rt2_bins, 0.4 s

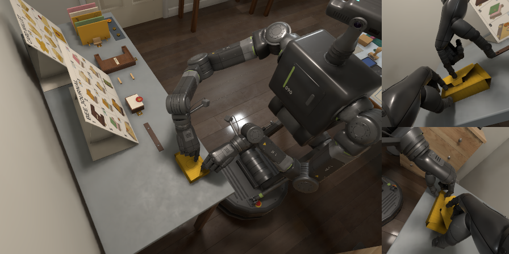R 473 -66 861, -6 -10 -99, 4 99 -10, 58, tips 15 -2 125, 15 97 126, 6 44 74, -10 40 66, -21 39 59. L 443 17 833, 47 -1 -88, -87 -17 -46, 8, tips 15 -30 124, 15 -63 125, 6 -44 75, -10 -40 66, -22 -39 60. Base. Camera 755 302 1738, -32 -44 -84, -88 47 9

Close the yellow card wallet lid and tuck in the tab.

0 130 128 127 128 128 128 102 128 128 128 128 127 127 128 128 128 128 128 128 128 128 128 126 128 128 128 128 128 242 128 128 128 128 128 129 128 128 128 128 128 128 128 128 128 128 128 128
